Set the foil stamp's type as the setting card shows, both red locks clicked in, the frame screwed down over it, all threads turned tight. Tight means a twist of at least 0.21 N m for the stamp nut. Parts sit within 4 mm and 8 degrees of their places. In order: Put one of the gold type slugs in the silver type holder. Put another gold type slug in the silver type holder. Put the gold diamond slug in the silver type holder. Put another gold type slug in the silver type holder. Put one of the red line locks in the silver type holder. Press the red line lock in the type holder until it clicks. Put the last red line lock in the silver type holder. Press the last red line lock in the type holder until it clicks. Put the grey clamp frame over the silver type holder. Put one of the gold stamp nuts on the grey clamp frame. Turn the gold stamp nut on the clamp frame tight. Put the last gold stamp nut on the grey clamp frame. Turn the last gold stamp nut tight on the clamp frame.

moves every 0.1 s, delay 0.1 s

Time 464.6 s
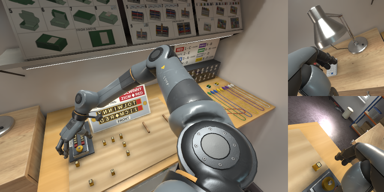C538 R421632334499600501431500428096t516489622i529605624m506605624r487540566e511540347 L362544269500600500577500436096t517513622i529394623m506393625r482393621e381550180 E449538

R500502500500493500500t500514501i499488500m500487501
R500502500500493500500t500513500i499489500m500487500
R500502500500494500500t500513500i499489500m500488500
R500503500500495500500t500512500i499489500m500488500
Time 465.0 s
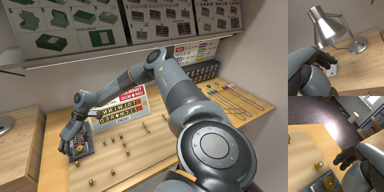C538 R421632334499600501438500422063t516510624i527589625m506588625r487540566e509542347 L362544269500600500577500436096t517513622i529394623m506393625r482393621e381550180 E449538

R500505500t500503500i499489500m500488500
R501507500500499500500t500501500i499489500m500495500
R501509500t500502500i500495500m500495500
R500508500i500496500
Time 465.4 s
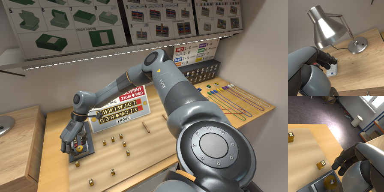C538 R421635334499600501442500419040t516518624i526576625m506574625r487540566e508544347 L362544269500600500577500436096t517513622i529394623m506393625r482393621e381550180 E449538

R500507500t501501500m500498500
Rt501505499i500496499m500496499r500500499
R500501499t500501500i500499500m500499500r500500501
Ri500501500
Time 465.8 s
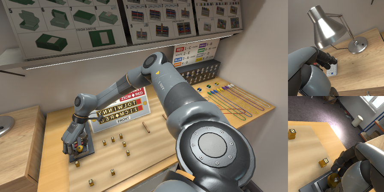C538 R421637334499600501442500419034t517521624i526572625m506572625r487540566e507546347 L362544269500600500577500436096t517513622i529394623m506393625r482393621e381550180 E449538

Rm500502500r500500501
Rt500503500i500497500m500497500
Rt500506500i500495500m500495500
Rt500506500i500495500
Rt500505500i500495500m500495500
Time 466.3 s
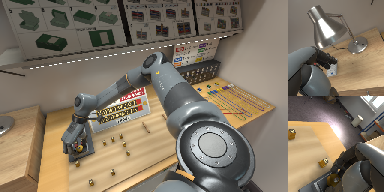C538 R421637334499600501442500419026t517525624i525568625m506568625r487540567e507545347 L362544269500600500577500436096t517513622i529394623m506393625r482393621e381550180 E449538

R500500500t500500499i500495500m500495500
Ri499495500m500495500
Rt501509498i500497499m500497499r500500499
Rt502524494i499491497m500492496r500500497
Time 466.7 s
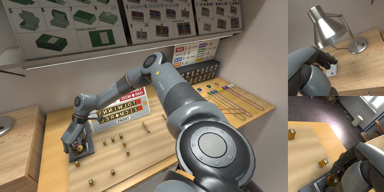C538 R421637334499600501442500419023t517525623i525565625m506564625r487540567e507545347 L362544269500600500577500436096t517513622i529394623m506393625r482393621e381550180 E449538

Rt504536487i499486494m500487493
Rt505536485i499483494m500485493r500500497
R500500499500501500500t505535485i498481493m500484492r500500497
R500500499500509500500r500500497
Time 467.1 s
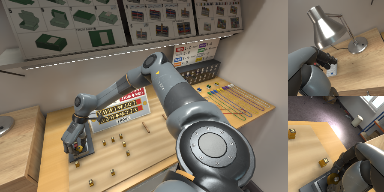C538 R421638334499600501442500419019t516529623i525565625m506564624r487540564e507545346 L362544269500600500577500436096t517513622i529394623m506393625r482393621e381550180 E449538

R500500499500517500500r500500497
R500500499500521500500r500500497
R500500499500521500500
R500500499500513500500t507535485m500484493r500501497
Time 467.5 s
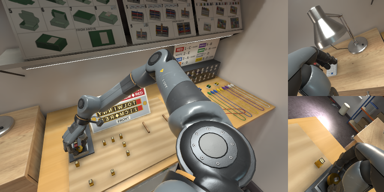C538 R421638334499600501423500436018t514529623i525565624m506564624r487540560e511544347 L362543269500600500577500436096t517513622i529394623m506393625r482393621e381550180 E449538

hold
hold
Rt509535485r500501499
R500500499500502500500
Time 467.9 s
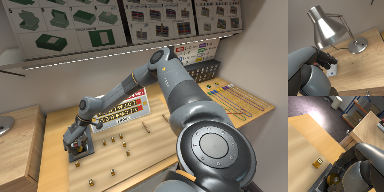C538 R421638334499600501419500442018t514529623i525564624m506564624r487541557e513542347 L362544269500600500577500436096t517513622i529394623m506393625r482393621e381550180 E449538

R500500499500509500500
R500500499500515500500
R500500499500512500500
hold
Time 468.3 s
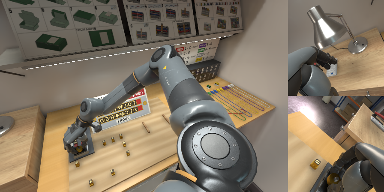C538 R421637334499600501411500454018t515529623i525565624m506563624r487542557e514540347 L362544269500600500577500436096t517513622i529394623m506393625r482393621e381550180 E449538

hold
R500500499500508500500
R500499499500514500500
R500499499500511500500
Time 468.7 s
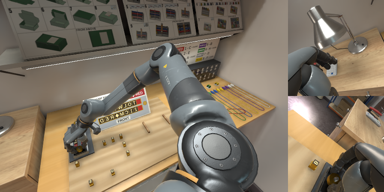C538 R421637334499600501407500462018t515529623i525565624m506564624r487542557e514539347 L362544269500600500577500436096t517513622i529394623m506393625r482393621e381550180 E449538

hold
hold
Rt510535484r500501500
Rt508527490i499486496m500488495
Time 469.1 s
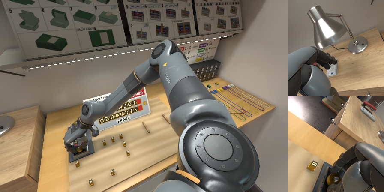C538 R421637334499600501405500468018t514529623i525564624m506564624r487542557e514537346 L362544269500600500577500436096t517513622i529394623m506393625r482393621e381550180 E449538

Rt502510498i500495499m500496499
Rt499500500i500501500m500501500r500499500
Rt499499500m500501500
R500500500t500499500i500502500m500502500
Rt501499500i500502500m500502500
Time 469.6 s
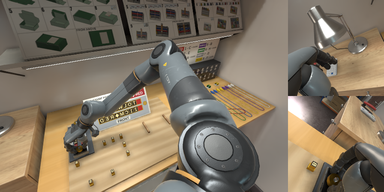C538 R421637334499600501405500468023t514526624i525566625m506566625r487542557e514537347 L362544269500600500577500436096t517513622i529394623m506393625r482393621e381550180 E449538

Rt501494500i501506500m500505500r500500502
Rt502494500m500505500r500499505
Rt502496500i500503500r500499505
Rt502499500r500499506
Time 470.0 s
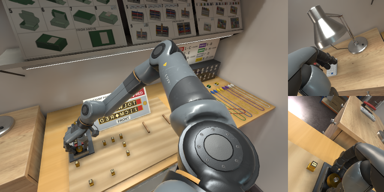C538 R421637334499600501405500468033t515521624i526572625m506571625r487541560e514537347 L362544269500600500577500436096t517513622i529394623m506393625r482393621e381550180 E449538

R500500500500497500500t501501500r500499505
R500499500501482500500
R501499501501467500500r500500502
R501500502500460499500
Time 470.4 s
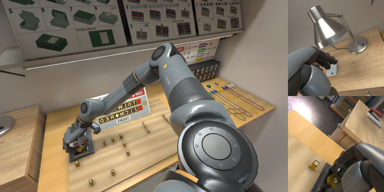C538 R421637334499600502413500451033t517522624i526571625m506571625r487540566e514539347 L362543269500600500577500436096t517513622i529394623m506393625r482393621e381550180 E449538

R500501501500462499500r500500501
R499500500500476500500
hold
hold
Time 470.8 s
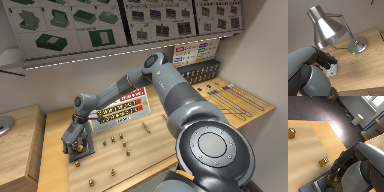C538 R421637335499600502442501419033t517522624i526571625m506571625r487540567e508546347 L362544269500600500577500436096t517513622i529394623m506393625r482393621e381550180 E449538

hold
hold
hold
Rt500506500i500495500m500494500
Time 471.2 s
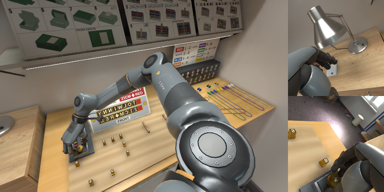C538 R421637335499600502442501419033t517522624i526571625m506571625r487540567e508546347 L362543269500600500577500436096t517513622i529394623m506393625r482393621e381550180 E449538

hold
Rt500506500i499495500m500494500
Rt500505500i499494500m500494500
Rt500500499m500499500
